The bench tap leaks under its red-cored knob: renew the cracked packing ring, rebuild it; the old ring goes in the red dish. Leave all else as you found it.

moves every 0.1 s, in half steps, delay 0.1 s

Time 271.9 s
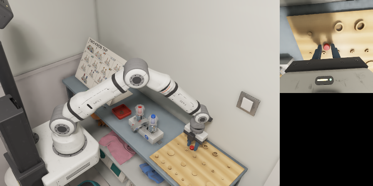C538 R574749459500600500567500426032e500634456

R499500497500500500468
hold
hold
hold
hold
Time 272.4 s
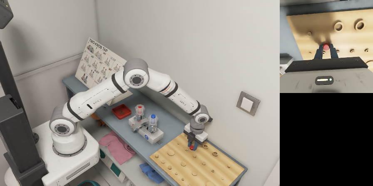C538 R573749458500600500567500426022e500634455

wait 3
R500490500
R499476502
R495456504
R488440509
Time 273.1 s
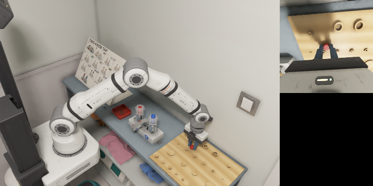C538 R574747458500600500567500426022e499633455

R467432520
R448430532
R429432544
R418434551
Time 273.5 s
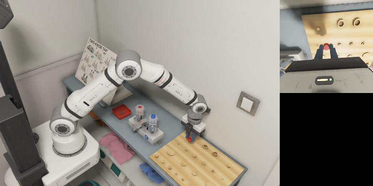C538 R568734462500600500567500426022e491624457

R412438555
R411438556
R413440556
R413440556
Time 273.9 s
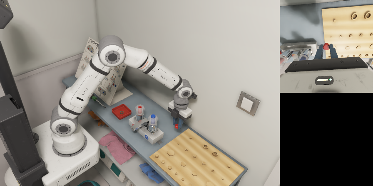C538 R553723471500600500567499426022e474612461

R411446556
R407456559
R403470561
R402482563
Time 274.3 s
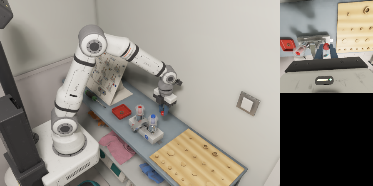C538 R533711484500600500567499426022e457603463

R403492561
R408498557
R426504547
R447510534
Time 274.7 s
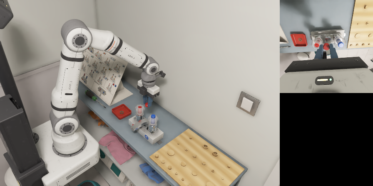C538 R513709496500600500567500426022e443599463

R473512519
R490512508
hold
hold
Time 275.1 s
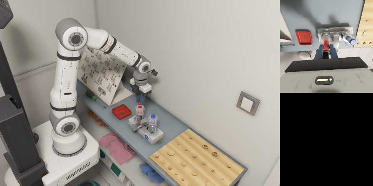C538 R506711501500600500567500426022e441598463

hold
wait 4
R500504500
R500510500
R500516500500504500500
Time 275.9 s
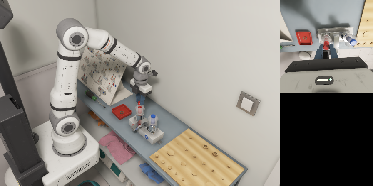C538 R506712501500600500567500426022e441598464

R500522500500508500500
R500524500500514500500
R500522500498518499500
R500518500498522499500
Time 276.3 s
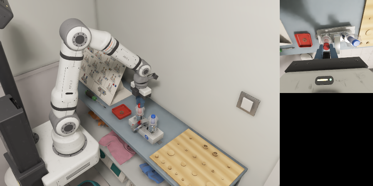C538 R506716501500600500562500421022e443599465

R500512500500522500500
R500510500500516500500
R500512500500512500500
hold
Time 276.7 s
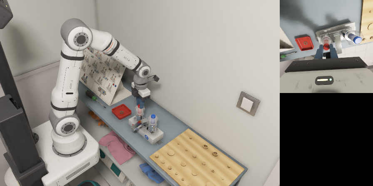C538 R506717501500600500552500414022e445599466

hold
R500510500
R500508500
R500502500
R500498500
R500496500
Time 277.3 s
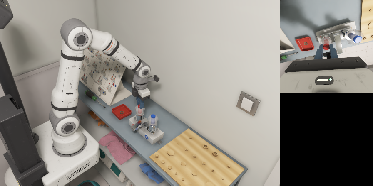C538 R506717501500600500550500413022e444599466

R500494500
hold
hold
hold
R500500500
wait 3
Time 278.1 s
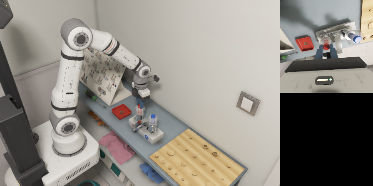C538 R506717501500600500550500413022e444599466

R498500499500500500519
hold
hold
hold
hold
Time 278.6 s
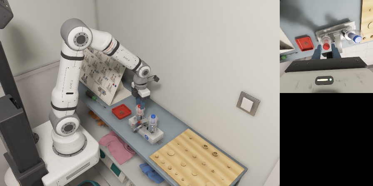C538 R506717501500600500550500413038e444599466

hold
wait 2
R500484500
R500466500
R496442495
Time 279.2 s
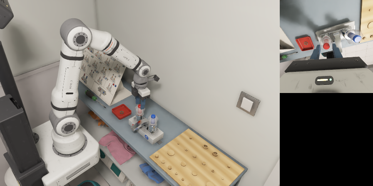C538 R506715501500600500550500413041e444599465

R489428491500500500519
R483418485
R480420483
R483440485
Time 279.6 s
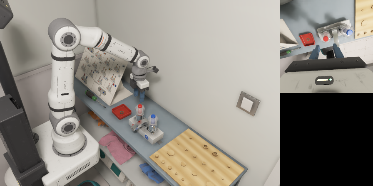C538 R504701499500600500550500413050e435597460

R488464488
R494484494
hold
hold
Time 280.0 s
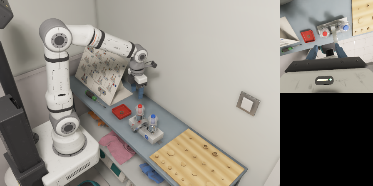C538 R502694497500600500550500413060e428596456

hold
hold
hold
hold
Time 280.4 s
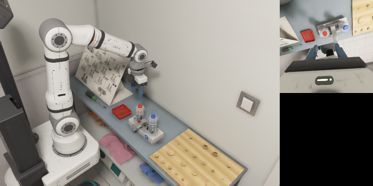C538 R501694497500600500550500413060e428596456

hold
hold
hold
hold
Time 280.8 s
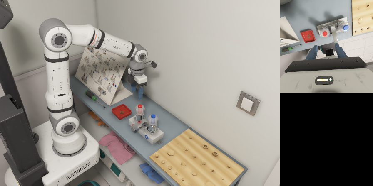C538 R501694497500600500550500413060e428596456

hold
hold
hold
hold
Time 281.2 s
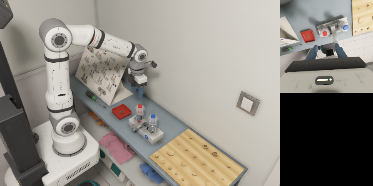C538 R501694497500600500550500413060e428596456

done
